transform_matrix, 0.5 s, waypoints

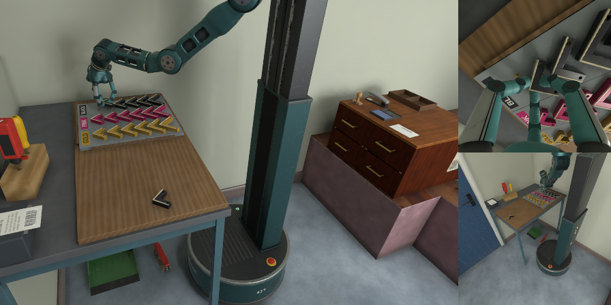R 528 -363 919, 0 0 -100, -50 87 0, 15, tips 0 -16 151, 14 8 152, -13 8 152. Base. Camera 559 945 1487, -37 -75 -55, -91 40 6
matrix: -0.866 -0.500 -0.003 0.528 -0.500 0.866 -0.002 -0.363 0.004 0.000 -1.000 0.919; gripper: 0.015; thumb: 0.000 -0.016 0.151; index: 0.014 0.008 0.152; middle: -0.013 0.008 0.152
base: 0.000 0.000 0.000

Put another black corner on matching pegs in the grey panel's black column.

matrix: -0.866 -0.501 -0.003 0.529 -0.501 0.866 -0.002 -0.363 0.004 -0.001 -1.000 0.906; gripper: 0.000; thumb: 0.000 0.002 0.142; index: -0.010 -0.006 0.136; middle: 0.009 -0.005 0.136
